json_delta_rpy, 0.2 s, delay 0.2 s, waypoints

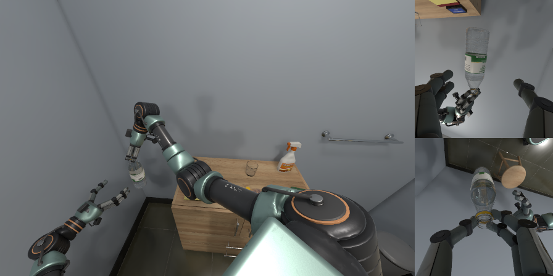R 698 -93 1213, 21 45 -87, -91 42 0, 14, tips 0 -17 144, 12 19 146, -12 12 145. L 671 17 1108, 49 -87 0, 87 49 0, 108, tips 0 63 146, 12 -62 147, -12 -62 147. Camera 124 -57 1645, 62 -53 -58, -65 -76 0

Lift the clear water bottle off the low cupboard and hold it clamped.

{"right": {"position": {"x": 8.0, "y": 40.4, "z": 12.0}, "rotation": {"roll": 0.3, "pitch": 0.0, "yaw": 7.1}, "grip": 0.01, "thumb": {"thumb_x": 0.0, "thumb_y": 21.0, "thumb_z": -10.1}, "index": {"index_x": 0.0, "index_y": -21.5, "index_z": -9.0}, "middle": {"middle_x": 0.0, "middle_y": -14.0, "middle_z": -6.0}}, "left": {"position": {"x": -1.3, "y": -1.5, "z": 0.0}, "rotation": {"roll": 0.1, "pitch": 0.0, "yaw": -0.2}, "grip": 0.86, "thumb": {"thumb_x": 0.0, "thumb_y": 0.2, "thumb_z": -0.3}, "index": {"index_x": 0.0, "index_y": -0.1, "index_z": -0.2}, "middle": {"middle_x": 0.0, "middle_y": -0.1, "middle_z": -0.2}}}
